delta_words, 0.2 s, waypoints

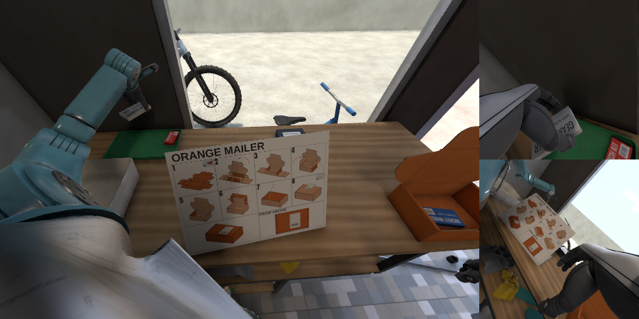R 389 353 28, -14 96 26, -44 -29 85, 73, tips 15 3 124, 21 91 125, 4 91 126. L -387 355 637, 6 97 24, 84 8 -53, 50, tips 15 -13 124, 21 -78 125, 4 -79 125. Base. Head 38 46. Camera 555, 0 72 69, 100 0 0

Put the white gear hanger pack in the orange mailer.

R away 1 tipaway 0 close 1t500500500i500499500m500500500 L right 90 up 80 away 20 tipaway 2 cw 15 tipleft 2 close 15t500489499i500506499m500503499 B500500500 E499500
